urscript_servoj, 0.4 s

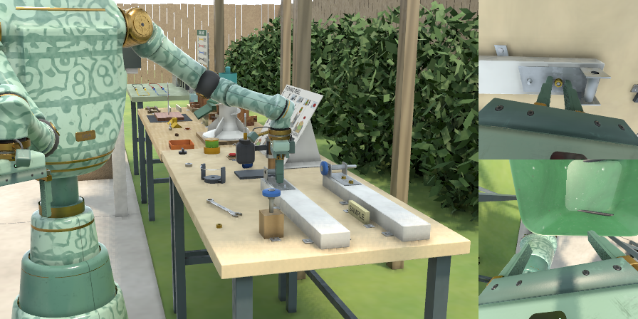R joints 34 -16 35 102 78 158 70, 429 -339 155, 0 0 -100, 0 -100 0, 110. L joints 13 54 -15 80 85 -99 76, 384 514 61, 0 2 -100, -70 71 1, 22. Torso joints 426. Base. Camera 1473 -839 511, -66 72 -22, 73 68 0
servoj([0.6002, -0.2815, 0.6177, 1.7758, 1.3693, 2.7496, 1.2144]) # right
rq_move(0) # right
servoj([0.2312, 0.9505, -0.2670, 1.4039, 1.4830, -1.7202, 1.3250]) # left
rq_move(203) # left
set_torso([0.426])
set_base([0.000, 0.000, 0.0000])

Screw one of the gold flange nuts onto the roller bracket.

servoj([0.5945, -0.2760, 0.6118, 1.7720, 1.3800, 2.7480, 1.2237]) # right
servoj([0.2238, 0.9197, -0.2270, 1.3983, 1.4643, -1.7519, 2.2479]) # left
set_torso([0.427])
set_base([0.000, 0.000, -0.0002])
